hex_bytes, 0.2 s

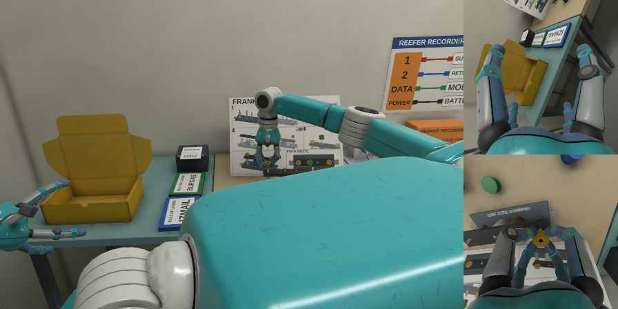R 108 433 929, 0 100 0, -60 0 80, 19, tips 0 -17 122, 17 0 122, 0 16 122, -16 0 122. L -366 349 517, 38 37 85, 87 19 -46, 126, tips 0 73 123, 73 0 123, 0 -73 123, -73 0 123. Base. Camera 532, -1 40 92, 100 3 0

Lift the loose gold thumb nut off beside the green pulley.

85573E7A68008009C2F6E800800800800800800800800800800800800800800800800800800000800800800800800800800800800800800800800800800
